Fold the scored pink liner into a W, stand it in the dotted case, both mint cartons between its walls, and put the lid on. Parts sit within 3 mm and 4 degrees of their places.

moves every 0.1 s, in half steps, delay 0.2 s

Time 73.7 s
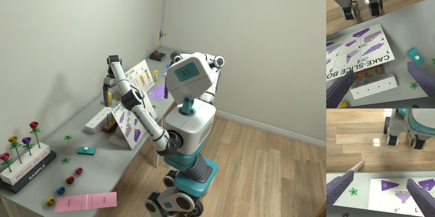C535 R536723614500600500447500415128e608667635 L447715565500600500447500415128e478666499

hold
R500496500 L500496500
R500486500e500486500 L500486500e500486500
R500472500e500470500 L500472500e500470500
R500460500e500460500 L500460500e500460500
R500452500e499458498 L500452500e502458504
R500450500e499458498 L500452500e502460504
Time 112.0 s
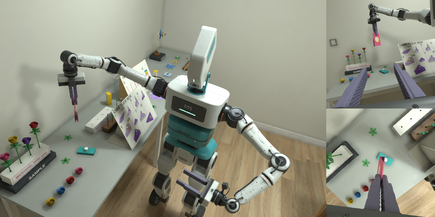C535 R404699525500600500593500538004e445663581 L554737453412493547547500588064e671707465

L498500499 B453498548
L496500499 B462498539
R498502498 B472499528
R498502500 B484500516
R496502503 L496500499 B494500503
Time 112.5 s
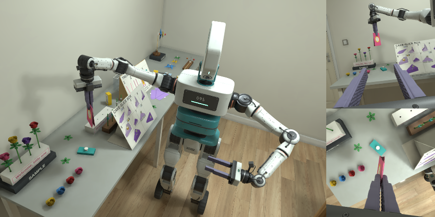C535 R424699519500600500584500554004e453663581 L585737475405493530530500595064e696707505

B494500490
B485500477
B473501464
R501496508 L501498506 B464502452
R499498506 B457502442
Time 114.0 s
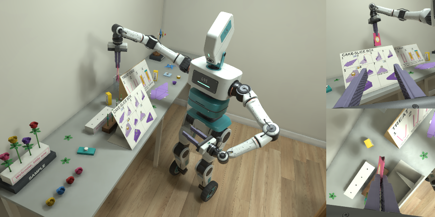C535 R445699664500600499600500503004e502663702 L559737543434493575575500566064e668707509

B491500488
R497502494 L500502497 B503500492
B517500483
R496502499501500499500 B531499468
R496504501 B542498454
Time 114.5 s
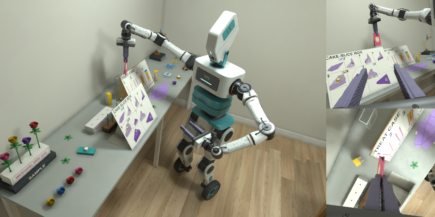C535 R449698676499600499600501497004e508663710 L557737549439493579579500562064e661707507

R497504503 L494500500 B551497444
B557497438
B560497435
B558497437
B552497443
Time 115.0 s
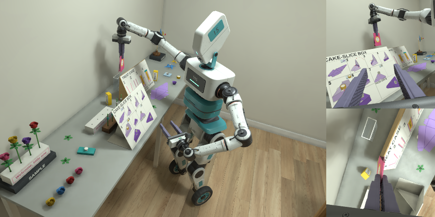C535 R438699695500600500598500478004e502663718 L518737549455493589589500545064e608707487

B543497452
B532498465
B519500480
R503498499
R503496497 L505500498
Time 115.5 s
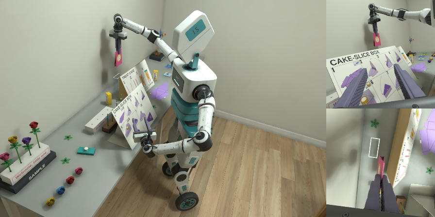C535 R430699714500600500592500460004e498663724 L483737556473493596596500528064e566707479

hold
L500500500
hold
hold
R501500498
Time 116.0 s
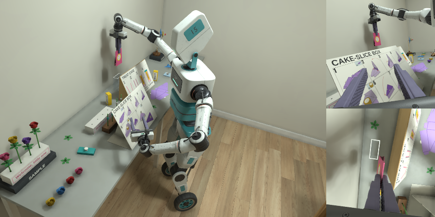C535 R430699714500600500592500460004e498663724 L483737556472493596596500528064e567707479

hold
hold
hold
R498518510
R493538521
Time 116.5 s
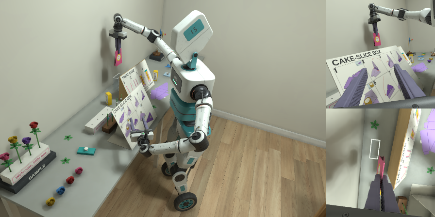C535 R430699714500600500592500460004e498663723 L483737556472493596596500528064e566707479

R490564533
R486582542500498500500
R486590546
R487586545
R491570531
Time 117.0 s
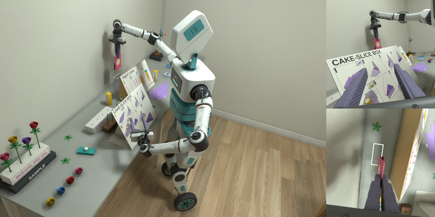C535 R427717723501600500592499461004e499671728 L483737556472493596596500528064e566707479

R495548517499498502500
R497524507
hold
R500500500
hold
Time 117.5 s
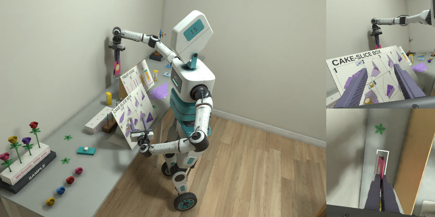C535 R426728728500600500592500462004e499675729 L483737556472493596596500528064e566707479

R502500501503500499500
R505508504511500496500
R508518506517500492500
R507524505518502493500
R504524502516500494500
R500518496511500496500
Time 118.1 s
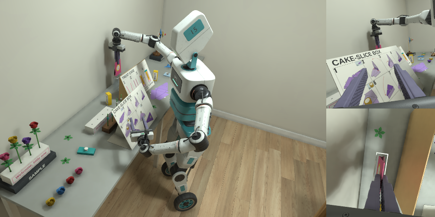C535 R427731729504600508592500462004e498675729 L483737556472493596596500528064e566707479

R497512492505500498500
R494508489
R496508489498500499500
R499510497495500502500
R502518505489500504500
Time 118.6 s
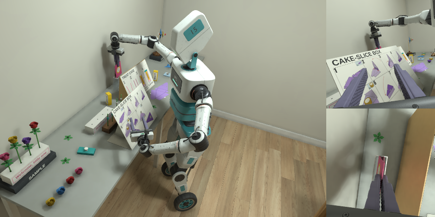C535 R426735727506599515592500462004e496675727 L483737556473493596596500528064e566707479

R505540513486500507500
R506564516483500508500
R503578512487500505500e521522518
R496582509491500505500
R496582505
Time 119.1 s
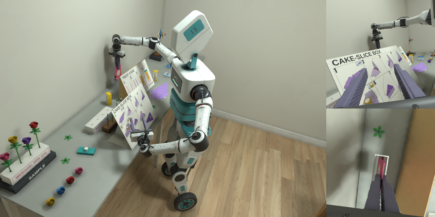C535 R427748729502600503592500461004e501681732 L483737556473493596596500528064e566707479

R499578502497500501500
R500560500
R500538500
R500518500
R500508500
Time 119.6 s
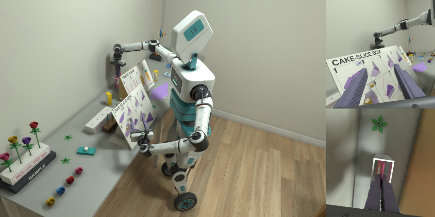C535 R427766730501600501592500461004e500685732 L483737556472493596596500528064e567707479

hold
hold
R500504500500500500510
R500504500500500500509
hold
R500502500
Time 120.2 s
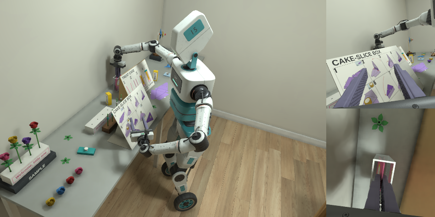C535 R427767730500600500592500461014e500686732 L483737556472493596596500528064e567707479

hold
hold
R500496500
R500482500
R500466500
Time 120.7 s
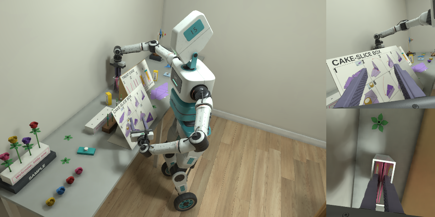C535 R427767730500600500592500461013e500686732 L483737556473493596596500528064e567707479

R500450500
R500444500
R502464501
R502488501
hold
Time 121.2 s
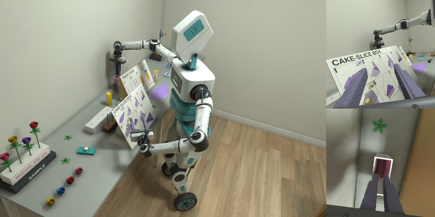C535 R427756730500600500592500461013e502683733 L483737556473493596596500528064e567707479

R498500499
hold
hold
R501492498
R500482496500496500500
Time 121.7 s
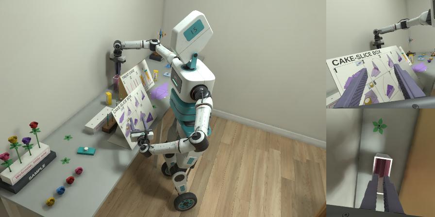C535 R427756730500600500592500461013e502683733 L483737556472493596596500528064e567707479

R497464488500492500500
R495450476501486498535
R495436463501480498500e490476489
R492426453500474500500e489468486
R490424443500472500500
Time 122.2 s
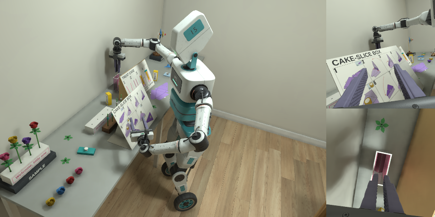C535 R426743723500600501596500474021e500680731 L483737556473493596596500528064e566707479

R490430434500470500500
R487444424500470500500
R486460417500470500500
R485478410498470499500
R484490403498468499500
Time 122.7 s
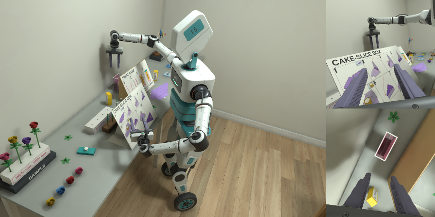C535 R423727704500600501600500502048e495672725 L483737556473493596596500528064e566707479

R483498401500468500500
R483504401500470500500
R485518410498470499500e469490456
R486532424498470499500
R489552441499470502500
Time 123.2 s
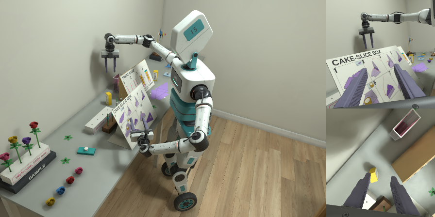C535 R419728680500600501596500529048e486669713 L483737556472493596596500528064e566707479

R493570457499470502500
R495586476498470499500
R498594486498472499500
R500588491499474502500
R500572496499478502500
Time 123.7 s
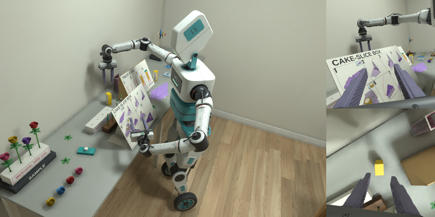C535 R417748669501600501584499554048e481676708 L483737556472493596596500528064e566707479

R499550497499486502500
R499532497500492500500
R501514498500496500500
R500504500
hold
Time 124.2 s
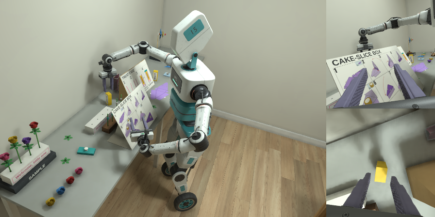C535 R417761668500600500576500565048e480681708 L483737556472493596596500528064e566707479

hold
R500506500500498500495
R499514502
R499524502
R499530502
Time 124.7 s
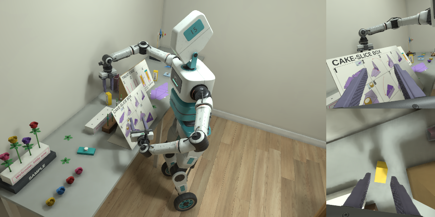C535 R417762668500600500576500565048e480682708 L483737556472493596596500528064e566707479

R499526502
R499516502
R500508500
R500504500498500499486
hold
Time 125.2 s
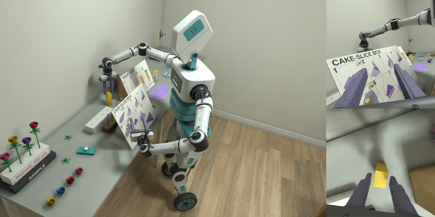C535 R417768669500600500576500565043e479684708 L483737556473493596596500528064e566707479

R500502500
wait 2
R500498500
R500490500
R500472500500502500500
R501454503500506500500
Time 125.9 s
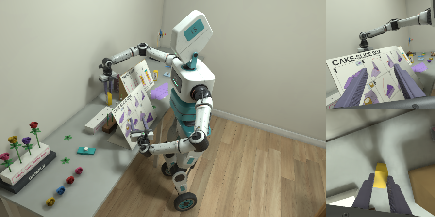C535 R417767669500600500576500565030e479684708 L483737556472493596596500528064e566707479

R500434504500514500500e508470506
R500418509500520500500e507460503
R501404512500524500500
R502396514500528500500
R502392516501528498500
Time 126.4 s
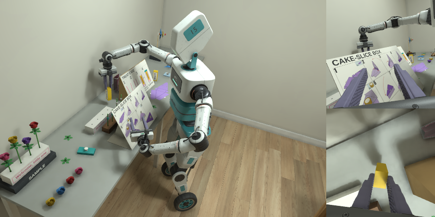C535 R417751670500600500583500556030e482676709 L483737556473493596596500528064e566707479

R502392516501528498500
R504394517500528500500
R504396521500530500500
R503402528501530498500
R504412537503528499500
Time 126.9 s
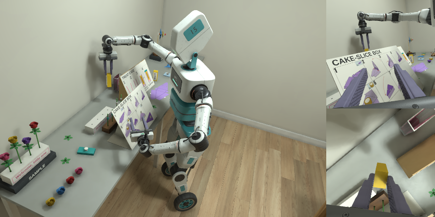C535 R418721675500600499595501532030e484665709 L483737556473493596596500528064e566707479

R507432553502528501500
R511456570500528500500
R510490585500530500500
R510518592500530500500
R511542590500528500500e527520547
